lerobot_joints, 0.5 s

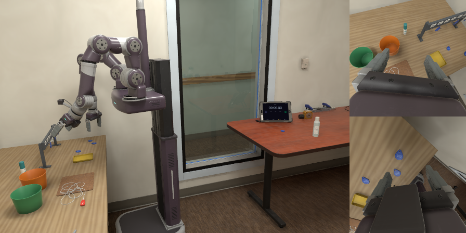R joints 42 44 44 101 15 -16 -7, 266 -398 147, 4 -13 -99, -77 -64 6, 94. L joints 13 -3 75 93 118 37 14, 441 155 319, 59 -41 -70, -61 -79 -4, 94. Torso joints 872. Base. Camera 322 1496 710, -33 -90 -27, -93 36 -5
{"right_j1.pos": 42.2, "right_j2.pos": 44.1, "right_j3.pos": 43.6, "right_j4.pos": 100.7, "right_j5.pos": 15.5, "right_j6.pos": -15.8, "right_j7.pos": -7.3, "right_grip.pos": 100, "left_j1.pos": 13.3, "left_j2.pos": -2.6, "left_j3.pos": 75.0, "left_j4.pos": 93.0, "left_j5.pos": 118.0, "left_j6.pos": 37.4, "left_j7.pos": 14.4, "left_grip.pos": 100, "t1.pos": 871.8, "forward.pos": 0.0, "left.pos": 0.0, "turn_left.pos": 0.0}

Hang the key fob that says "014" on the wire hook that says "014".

{"right_j1.pos": 27.8, "right_j2.pos": 50.5, "right_j3.pos": 54.8, "right_j4.pos": 87.1, "right_j5.pos": -10.5, "right_j6.pos": -59.4, "right_j7.pos": -4.4, "right_grip.pos": 100, "left_j1.pos": 13.3, "left_j2.pos": -2.6, "left_j3.pos": 75.1, "left_j4.pos": 93.0, "left_j5.pos": 118.0, "left_j6.pos": 37.5, "left_j7.pos": 14.4, "left_grip.pos": 100, "t1.pos": 872.4, "forward.pos": 0.1, "left.pos": -0.1, "turn_left.pos": 0.0}
